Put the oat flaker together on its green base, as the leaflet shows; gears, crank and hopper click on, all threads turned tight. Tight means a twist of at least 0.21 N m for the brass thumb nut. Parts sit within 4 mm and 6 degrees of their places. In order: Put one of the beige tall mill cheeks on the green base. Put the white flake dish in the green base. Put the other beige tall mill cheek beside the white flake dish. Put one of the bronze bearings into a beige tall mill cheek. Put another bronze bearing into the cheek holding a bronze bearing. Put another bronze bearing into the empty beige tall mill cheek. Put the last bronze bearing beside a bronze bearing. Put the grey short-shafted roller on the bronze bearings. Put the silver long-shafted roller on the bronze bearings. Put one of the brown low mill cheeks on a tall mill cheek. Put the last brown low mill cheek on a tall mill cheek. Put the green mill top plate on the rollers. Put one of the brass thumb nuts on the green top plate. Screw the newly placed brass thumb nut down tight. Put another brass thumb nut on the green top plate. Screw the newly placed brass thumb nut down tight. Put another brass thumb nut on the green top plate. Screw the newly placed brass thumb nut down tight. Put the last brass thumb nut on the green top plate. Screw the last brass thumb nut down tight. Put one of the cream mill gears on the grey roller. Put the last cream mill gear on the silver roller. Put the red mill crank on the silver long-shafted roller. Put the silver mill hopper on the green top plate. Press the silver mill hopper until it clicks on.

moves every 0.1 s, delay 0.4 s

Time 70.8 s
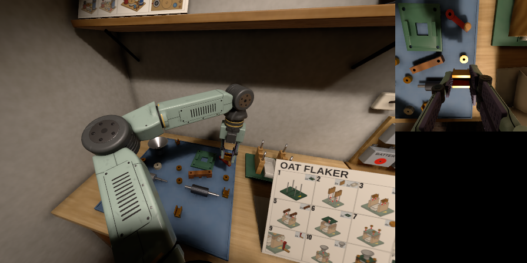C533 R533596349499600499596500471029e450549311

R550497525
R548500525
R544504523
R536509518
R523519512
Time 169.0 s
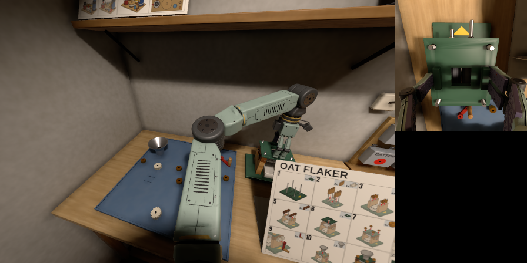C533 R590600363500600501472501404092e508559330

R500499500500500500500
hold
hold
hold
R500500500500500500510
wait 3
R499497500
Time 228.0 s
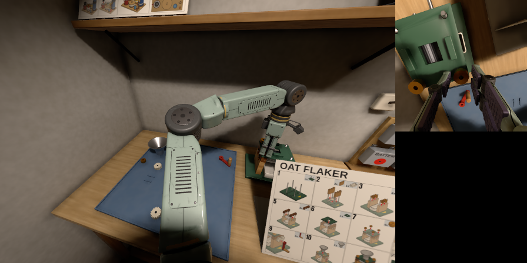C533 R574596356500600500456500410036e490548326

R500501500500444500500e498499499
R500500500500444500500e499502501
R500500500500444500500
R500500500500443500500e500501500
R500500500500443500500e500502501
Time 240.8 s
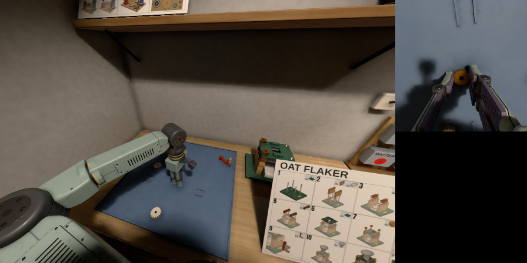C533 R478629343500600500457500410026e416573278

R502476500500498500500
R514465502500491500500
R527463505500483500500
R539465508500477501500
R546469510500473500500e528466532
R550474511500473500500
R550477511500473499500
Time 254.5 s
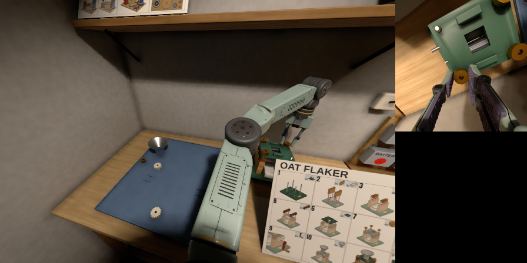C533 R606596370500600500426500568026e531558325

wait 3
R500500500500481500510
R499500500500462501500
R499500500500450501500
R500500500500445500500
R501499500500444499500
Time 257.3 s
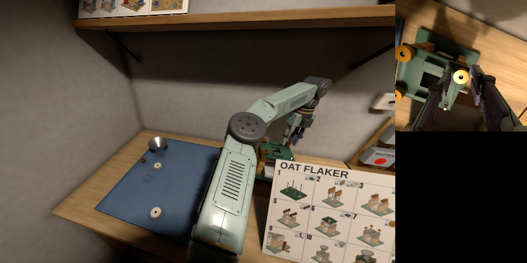C533 R606595370500600500598500521036e531553323

R500500500500526500500
R500500500500547500500
R500500500500555500500
R500500500500558500500
R500500500500555500500
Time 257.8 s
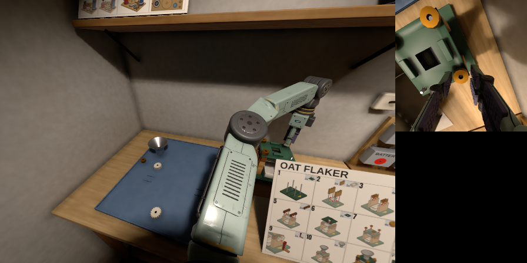C533 R606595370500600500572500570030e531552322

R500500500500542500500
R500500500500529500500
R500500500500521500500
R500500500500519500500
R500500500500519500500
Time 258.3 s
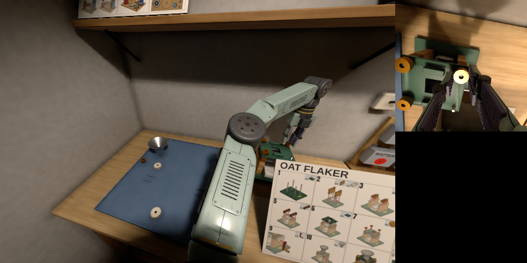C533 R606595370500600500598500482026e531553323

R500500500500522500500
R500500500500534500500
R500500500500548500500
R500500500500555500500
R500500500500557500500
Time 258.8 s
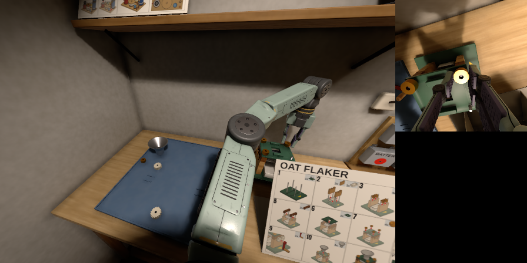C533 R605595370500600500584500445026e531554323

R500500500500558500500
R500500500500556500500
R500500500500541500500
R500500500500527500500
R500500500500521500500
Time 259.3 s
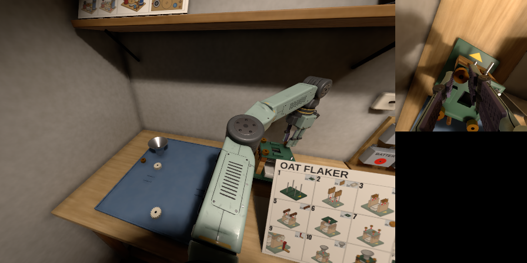C533 R605595370500600500509500400026e531555324

R500500500500519500500
R500500500500519500500
R500500500500522500500
R500500500500534500500
R500500500500548500500
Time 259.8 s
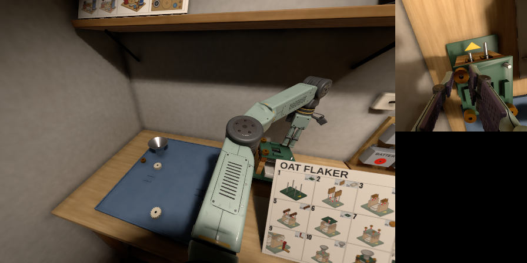C533 R606595370500600500450500414026e531556324

R500500500500555500500
R500500500500557500500
R500500500500557500500
R500500500500555500500
R500500500500541500500
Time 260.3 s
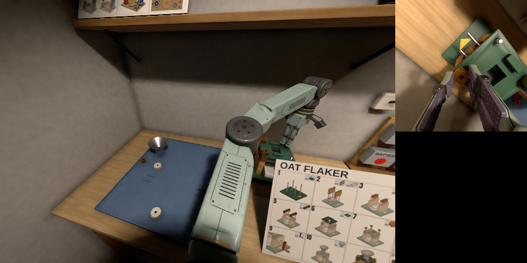C533 R606595370500600500408500460026e531557324

R500500500500525500500
R500500500500517500500
R500500500500515500500
R500500500500515500500
R500500500500514500500
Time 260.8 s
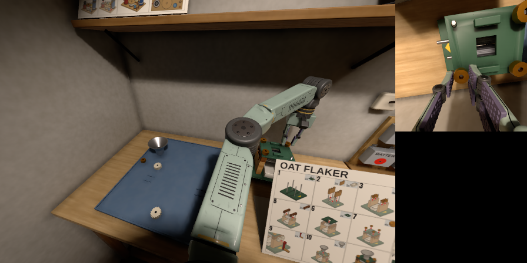C533 R606595370500600500411500545026e531558324

R500500500500509500500
hold
hold
R500500500500482500510
R500500500500464500500
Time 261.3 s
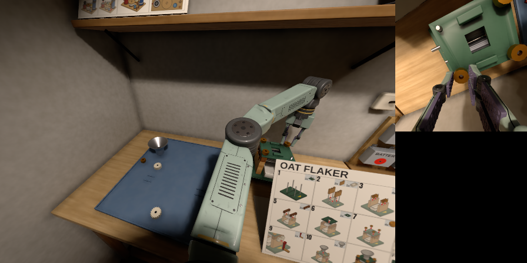C533 R606595370500600500426500567026e531558324

R500500500500454500500
R500500500500449500500
R500500500500447500500
R500500500500446500500
R500500500500447500500
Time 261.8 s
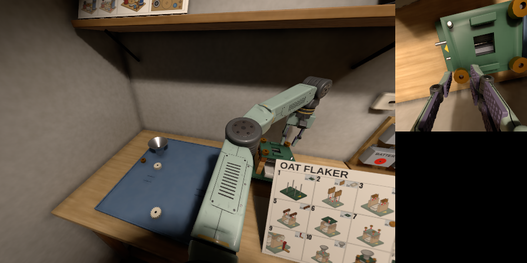C533 R606595370500600500409500540036e531558324

R500500500500445500500
R500499500500446500500
R500499500500447500500
R500500500500447500500
R500500500500447500500
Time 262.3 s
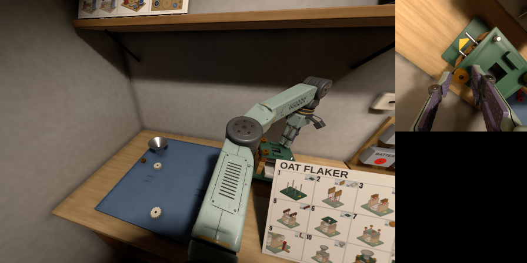C533 R606596370500600500415500448036e531557324

R500500500500446500500
R500500500500446500500
R500500500500446500500
R500500500500446500500
R500500500500447500500
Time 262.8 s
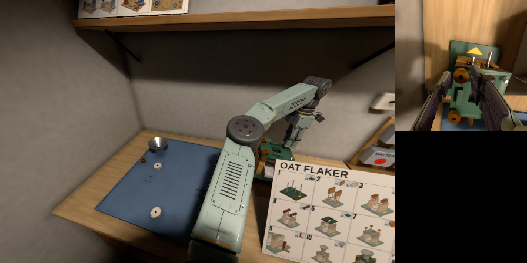C533 R606595370500600500494500400036e531556324

R500500500500447500500
R500500500500446500500
R500500500500446500500
R500500500500446500500
R500500500500447500500
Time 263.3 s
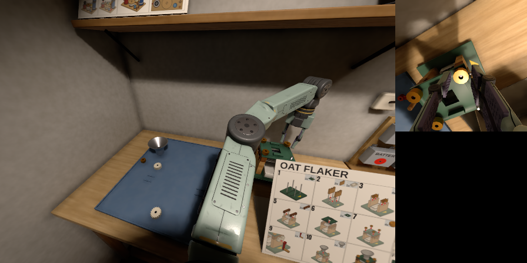C533 R606595370500600500585500448036e531554323

R499500500500451500500
R499500500500461500485
R500500500500491500500
R501500500500524500500
R501500500500544500500
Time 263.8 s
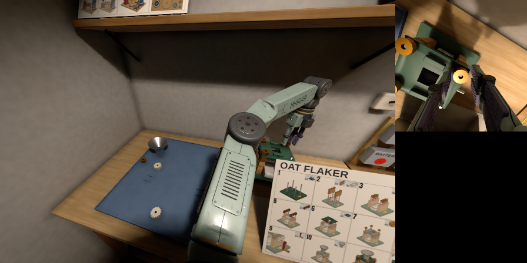C533 R606595370500600500595500531036e531553323

R500500500500552500500
R500500500500554500500
R500500500500554500500
R501500500500554500500
R500500500500554500500
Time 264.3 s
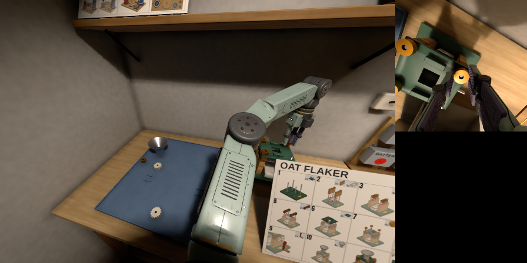C533 R606595370500600500599500512026e531553323

R500500500500554500500
R500500500500553500500
R500500500500553500500
R500500500500554500500
R500500500500554500500
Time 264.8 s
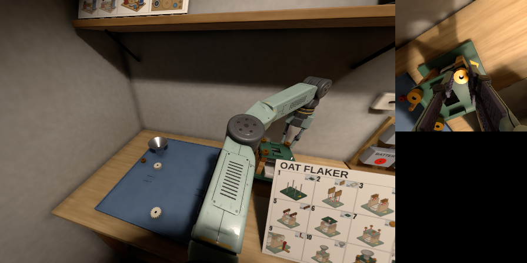C533 R606595370500600500566500425026e531555323

R500500500500554500500
R500500500500554500500
R500500500500553500500
R500500500500553500500
R500500500500554500500
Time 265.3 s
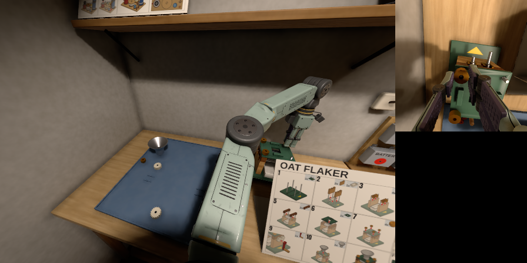C533 R606595370500600500474500403026e531556324

R500500500500555500500
R500500500500554500500
R500500500500554500500
R500500500500550500500
R500500500500538500500
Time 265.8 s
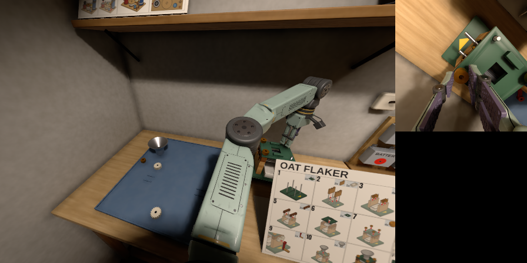C533 R606596370500600500406500466026e531557324

R500500500500523500500
R500500501500516500500
R500500501500514500500
R500500501500514500500
R500500500500513500500
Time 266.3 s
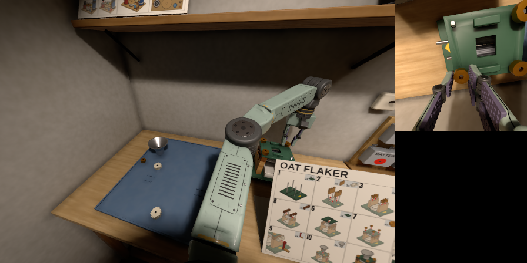C533 R606596370500600500411500546026e531558324

R500500500500508500500
R500500500500503500500
hold
hold
R500500501500483500510
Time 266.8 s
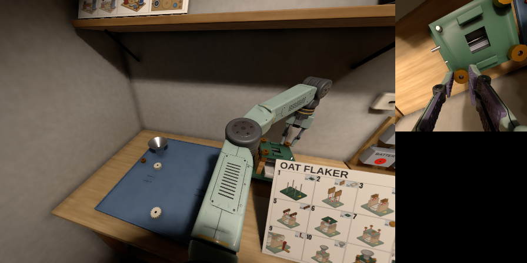C533 R606596370500600500426500567026e531558324

R500500501500466500500
R500500500500455500500
R500500500500451500500
R500500500500448500500
R500500500500449500500
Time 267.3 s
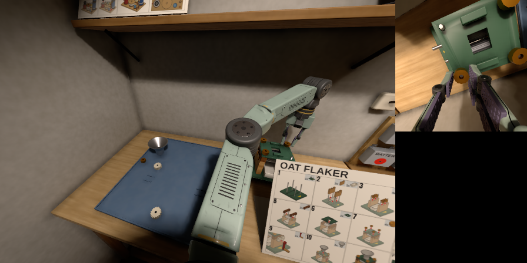C533 R606596370500600500416500555029e531558324

R500499500500448500500
R500499500500448500500
R500499500500448500500
R500500500500449500500
R500500500500447500500
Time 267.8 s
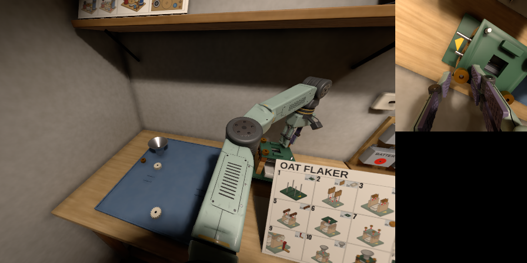C533 R606596370500600500405500470036e531557324

R500500500500449500500
R500500500500452500500
R500500500500461500480
R500500500500492500500
R500500500500524500500
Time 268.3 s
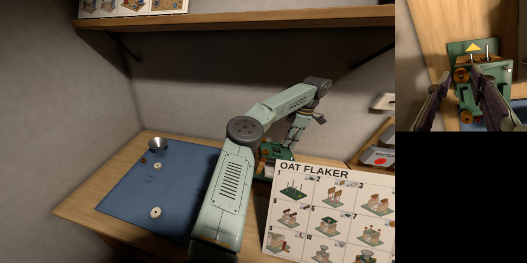C533 R606595370500600500468500405036e531556324

R500500500500540500500
R500500500500542500500
R500500500500538500500
R500500500500533500500
R500500500500529500500
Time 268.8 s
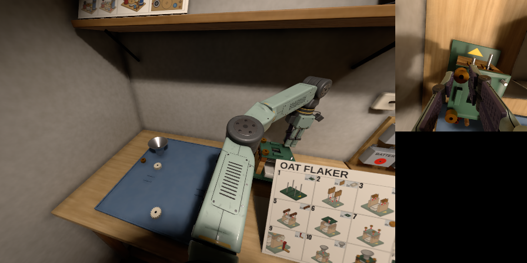C533 R606595370500600500485500401027e531556324

R500500500500529500500
R500500500500529500500
R500500500500529500500
R500500500500528500500
R500500500500527500500
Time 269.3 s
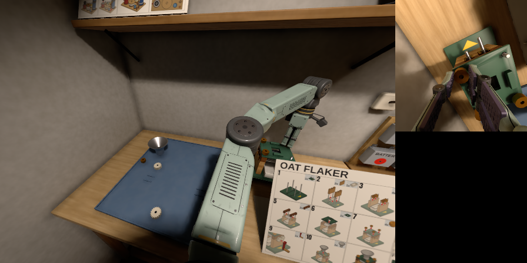C533 R606595370500600500430500429026e531557324

R500500500500494500500
hold
hold
hold
hold
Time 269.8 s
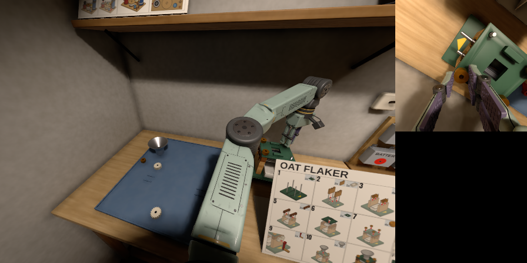C533 R606595370500600500405500468026e531557324

R500500500500506500500
R500500500500511500500
R500500500500513500500
R500500500500511500500
hold
R500500500500503500500
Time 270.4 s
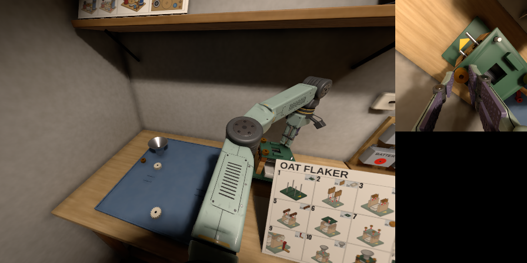C533 R606595370500600500410500457026e531557324

hold
hold
R500500500500501500512
hold
hold
